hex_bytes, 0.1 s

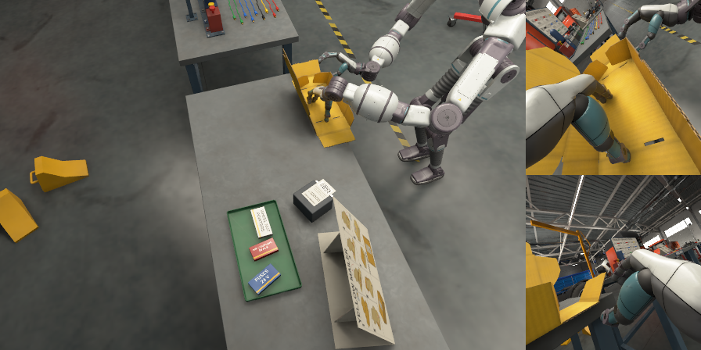R 230 1341 1652, -93 25 -27, -37 -59 72, 75, tips 21 10 153, 30 106 155, 6 106 155. L 174 1329 1336, -12 99 -3, 39 2 -92, 119, tips 22 12 151, 29 -130 153, 6 -130 155. Base. Camera 2149, -6 81 58, 100 8 0

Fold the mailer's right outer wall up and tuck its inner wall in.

82882D88B8407EE7C15DE8008008008008008008008008008008008008008008001A5800800800800800800800800800800800800
